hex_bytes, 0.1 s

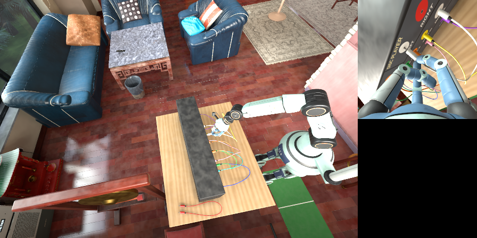R 142 1030 486, -49 86 -10, 85 50 17, 12, tips 0 28 100, 6 3 145, -6 3 145. Base. Camera 1254, -8 86 51, 100 9 0

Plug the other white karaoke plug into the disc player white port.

8057EC80C800800800E0A800800800800800800800800800800800800
